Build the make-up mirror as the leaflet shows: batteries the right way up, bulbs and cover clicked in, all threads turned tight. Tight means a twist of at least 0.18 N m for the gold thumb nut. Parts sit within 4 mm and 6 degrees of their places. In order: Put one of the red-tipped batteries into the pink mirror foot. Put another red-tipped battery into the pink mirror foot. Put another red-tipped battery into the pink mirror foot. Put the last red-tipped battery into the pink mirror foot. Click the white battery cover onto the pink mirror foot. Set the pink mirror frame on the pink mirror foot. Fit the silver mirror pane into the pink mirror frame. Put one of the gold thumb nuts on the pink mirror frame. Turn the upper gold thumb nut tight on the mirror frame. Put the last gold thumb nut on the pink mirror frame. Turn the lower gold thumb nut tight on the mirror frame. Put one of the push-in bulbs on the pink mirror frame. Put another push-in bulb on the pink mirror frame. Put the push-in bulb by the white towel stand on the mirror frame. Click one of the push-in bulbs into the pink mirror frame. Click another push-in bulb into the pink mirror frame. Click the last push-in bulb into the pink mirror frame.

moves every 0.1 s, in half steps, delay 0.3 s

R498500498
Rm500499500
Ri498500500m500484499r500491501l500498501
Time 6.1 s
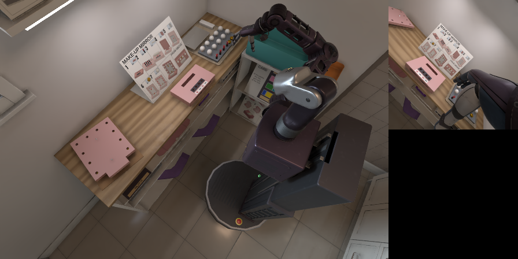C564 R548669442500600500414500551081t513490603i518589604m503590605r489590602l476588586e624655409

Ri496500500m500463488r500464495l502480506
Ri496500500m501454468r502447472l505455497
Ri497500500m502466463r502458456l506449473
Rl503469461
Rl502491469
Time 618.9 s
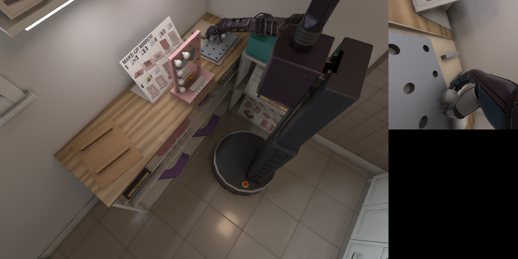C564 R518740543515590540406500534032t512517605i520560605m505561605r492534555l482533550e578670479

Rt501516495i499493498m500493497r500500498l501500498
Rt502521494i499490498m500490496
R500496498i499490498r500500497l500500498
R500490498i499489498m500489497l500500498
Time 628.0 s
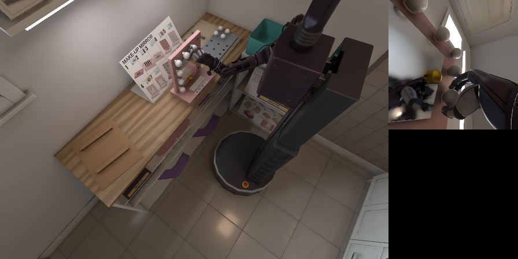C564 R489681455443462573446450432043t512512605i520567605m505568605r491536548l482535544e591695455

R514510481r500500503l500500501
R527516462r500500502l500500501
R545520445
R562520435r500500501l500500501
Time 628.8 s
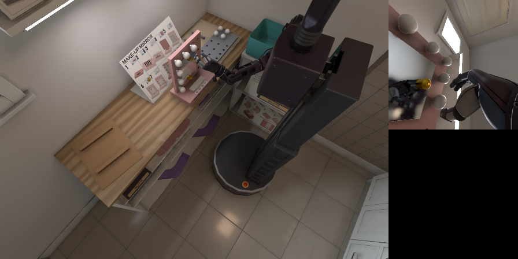C564 R500686443443463573446450432047t512509605i520568605m505569605r492535555l481534549e601697449

R560500451
R541500465
R519500484
hold
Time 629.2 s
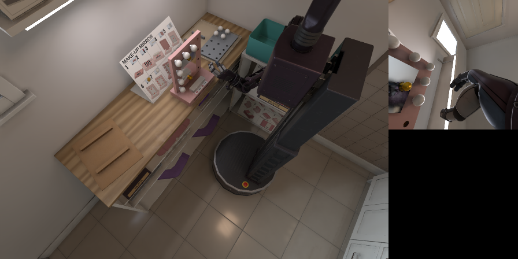C564 R518686429443463573446450432047t512509605i520568605m505569605r492534555l481534549e613696445

hold
hold
hold
hold
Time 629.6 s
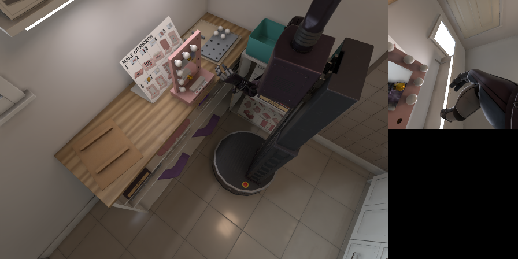C564 R522686426443462573446450432047t512509605i520568605m505569605r492534555l481534549e615696444

R496502504500502498500
R489508517500506496500
R481516539498512494500
R473522560495516490500
R467528584493524487500
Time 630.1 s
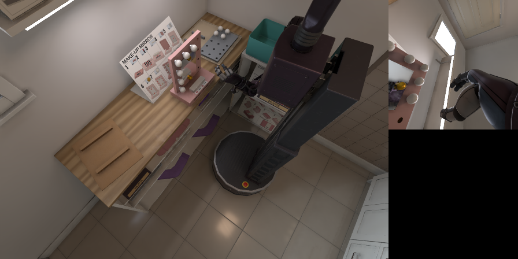C564 R521686428444463574444450433047t512509605i520568605m505569605r492534555l481534549e615696444

R465532607491530485500e481500512
R467536630485536483500e476498518
R476538651482542480500e476498518
R486540667476548480500e475500516
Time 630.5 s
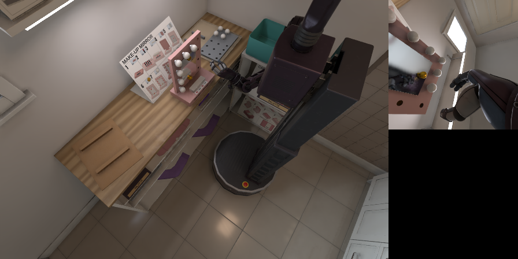C564 R515692446455470584430453446047t512509605i520568605m505569605r492534555l481534549e612697446

R499538683469552483500e473498516
R517538688463554487500e470496518
R537538690454556492500
R553540681448558498500
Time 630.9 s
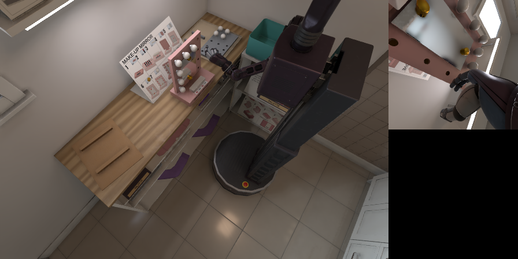C564 R513701482483490598412457480047t512509605i520568605m505569605r492534555l481534549e606696450

R567540664441556505500
R576544647437554513500
R578546623434550523500e470490522
R574548596433546531500e470490518
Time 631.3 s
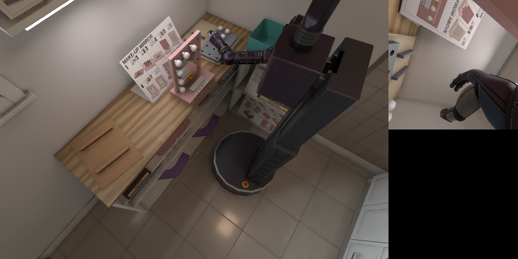C564 R525711520523526594414461532047t512509605i520568605m505569605r492534555l481534549e599695454

R562548571435540539500e472490518
R548544552436536547500e474488520
R531536535439530553500e476488518
R516526521447526556500e479488516
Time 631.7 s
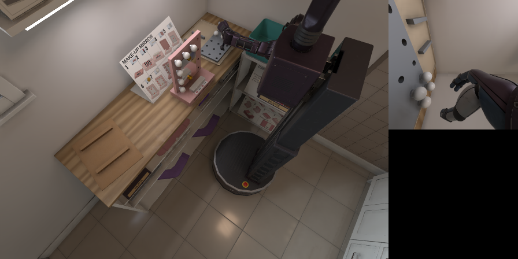C564 R541723541539571559439471574047t512509605i520568605m505569605r492534555l481534549e593693459

R503518512453522558500e481488514
R493508507459518557500e483488513
R488500505465516555500e485488513
R484492505472514552500e487490511
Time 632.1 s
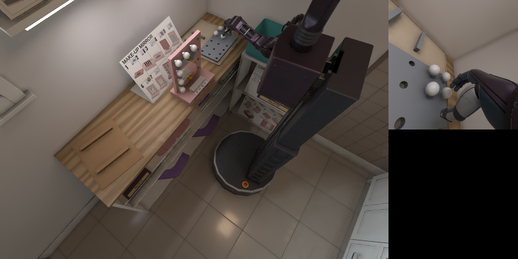C564 R544730546511598519465486593047t512509605i520568605m505569605r492534555l481534549e588690462

R484488503478512546500e489492509
R484486503483508539500e491494507
R488488501488506529500
R492490501492504519500
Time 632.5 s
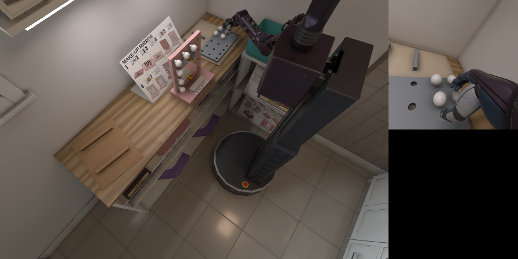C564 R540730547474597498478497598047t512509605i520568605m505569605r492534555l481534549e586688464

R496494500497504510500
R498496498500502504500
hold
hold
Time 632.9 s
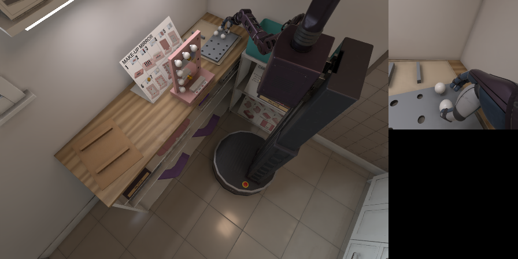C564 R538728547459591493482500598047t512509605i520568605m505569605r492534555l481534549e585688465

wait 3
R500498498
hold
hold
R500512498
R500526498
R500532498
R500526498500500498500
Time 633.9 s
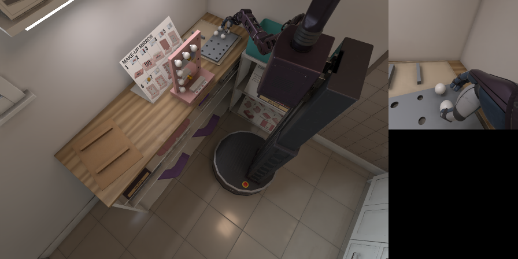C564 R538728547458591493482500598047t512509605i520568605m505569605r492534555l481534549e585688465

R500514498
hold
R498498496500500500500
hold
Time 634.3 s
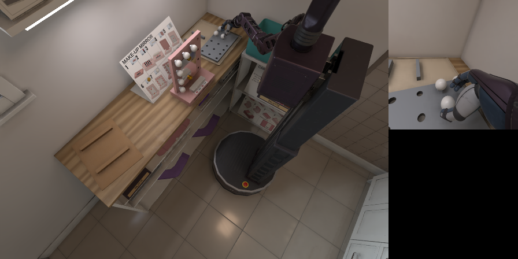C564 R538734547459591492482500598047t512509605i520568605m505569605r492534555l481534549e584687465

R500500498
R500512500
R500522500t500505500i500495500m500496500l501499501
R498526498
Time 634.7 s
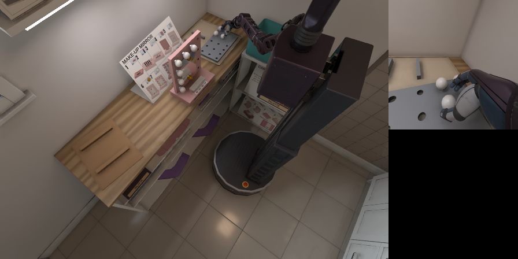C564 R538734547459591492482500598047t512509605i520568605m505569605r492534555l481534549e584687465

R500522496t500505500i500495500m500496500
R500512496t500504500i500495500m500496500
Rt500504500i500495500m500496500
Rt500504500i500495500m500496501
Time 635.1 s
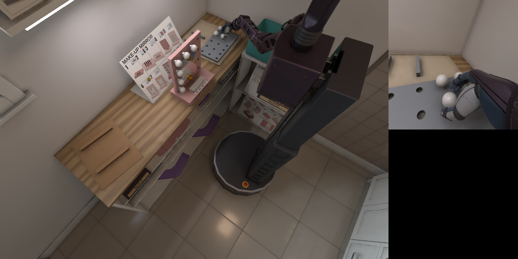C564 R538739548459591492482500598039t512513605i520564605m505565605r492534556l482533550e582686466

Rt500504500i500495500m500496501
Rt500499500i499500500m500495500
Rt500501500i500499500m500499500
Rt501510498i499495499m500497498r500500499l500500499
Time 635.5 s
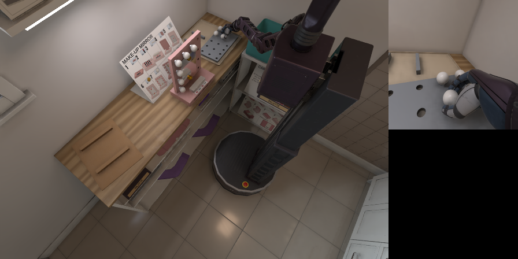C564 R538740547459591492482500598031t512517605i520559605m505561605r492534556l482533550e582686466

Rt502518496i499491498m500494497r500500497l500500498
Rm500493498l501500498
R500492498l501500498
R500486498i499491498m500492498r500500498l501500498
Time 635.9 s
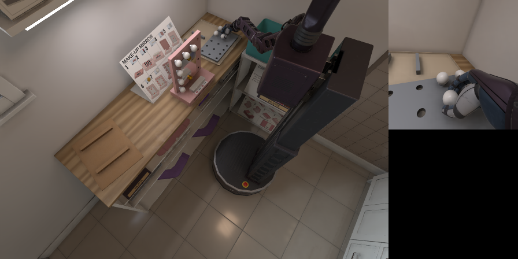C564 R538740547459591492482500598029t512518605i520558606m505560605r492534555l482533550e582686466

R500482498t501516496r500500498
R500482496r500500498l500500498
R500478498t501517496r500500498l500500498
R500474498r500500498
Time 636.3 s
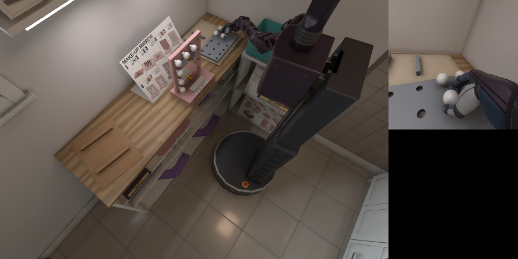C564 R538738547459591492482500598028t513518604i520558605m506559605r492533552l483533547e583687466

R500480498t501518495m499492497r500500498l500501498
Ri499491497r500501498
Rt502519495i499490497m499491497
Rm500491497l500501499
